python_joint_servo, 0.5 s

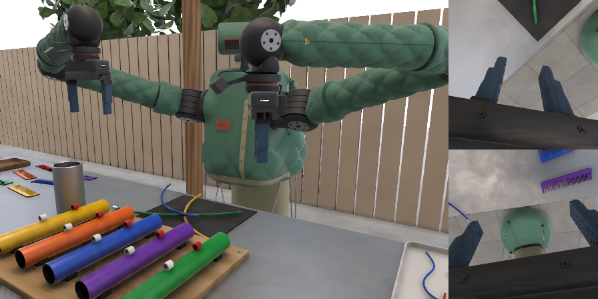R joints 113 42 -92 107 111 -98 66, 697 -137 1054, 0 0 -100, 0 -100 0, 110. L joints 125 58 -114 110 108 -90 -15, 702 340 985, 0 0 -100, -89 -46 0, 42. Torso joints 464. Camera 1313 587 1127, -86 -46 -20, -47 88 0
right.servo_j([1.979, 0.729, -1.605, 1.869, 1.931, -1.708, 1.160])
right.gripper.move(0.110)
left.servo_j([2.178, 1.017, -1.986, 1.917, 1.890, -1.575, -0.263])
left.gripper.move(0.042)
torso.move(0.464)

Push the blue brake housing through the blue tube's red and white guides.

left.servo_j([2.126, 0.933, -1.948, 1.931, 1.893, -1.537, -0.530])
